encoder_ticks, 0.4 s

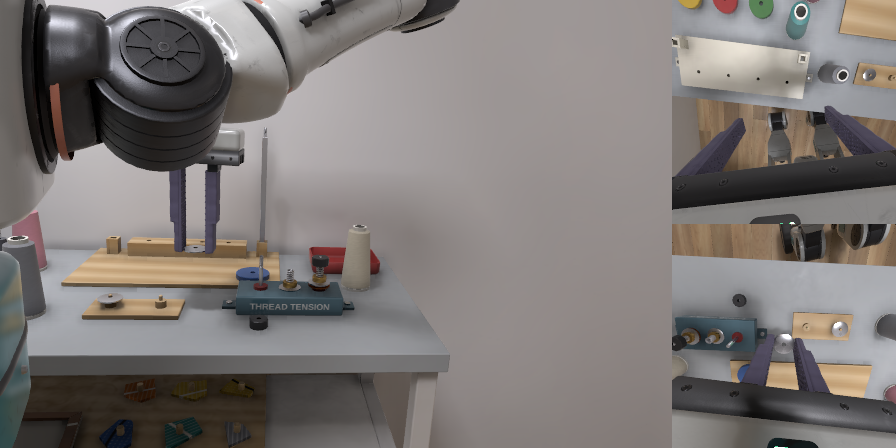R joints -34 121 34 122 -71 73 68, 370 -303 105, 0 0 -100, 36 93 0, 32. L joints 112 24 -86 106 -67 97 -96, 369 53 207, 0 0 -100, 0 -100 0, 128. Torso joints 290. Base. Camera -343 -218 316, 89 -38 -24, -38 -92 6
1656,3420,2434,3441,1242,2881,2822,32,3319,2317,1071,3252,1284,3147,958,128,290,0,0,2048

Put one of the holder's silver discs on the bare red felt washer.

1678,3293,2434,3417,1186,2982,2156,26,3320,2316,1072,3251,1285,3148,959,128,290,0,0,2048
